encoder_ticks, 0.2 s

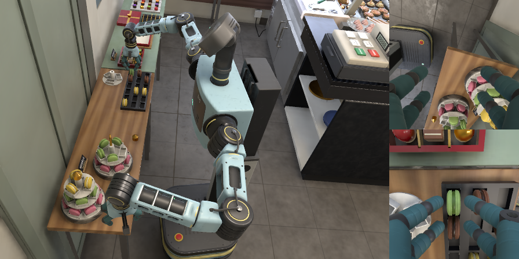R joints 54 92 -76 75 -82 69 -9, 349 -628 68, 0 1 -100, -98 17 0, 24, tips 19 -21 131, 19 20 131, -19 20 131, -19 -21 131. L joints 108 86 -99 109 -76 93 30, 411 372 241, 2 -20 -98, 99 11 0, 63, tips 19 40 131, 19 -40 131, -19 -40 131, -19 40 131. Torso joints 692. Base. Camera 378 896 1203, -19 -66 -73, -98 16 11
2657,3098,1184,2898,1114,2834,1946,24,19,-21,131,19,20,131,-19,20,131,-19,-21,131,3280,3027,924,3283,1189,3101,2391,63,19,40,131,19,-40,131,-19,-40,131,-19,40,131,692,0,0,2048

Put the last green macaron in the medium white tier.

2649,3085,1176,2883,1118,2818,1941,24,19,-21,131,19,19,131,-19,20,131,-19,-21,131,3280,3027,924,3283,1189,3101,2391,63,19,40,131,19,-40,131,-19,-40,131,-19,40,131,692,0,0,2048
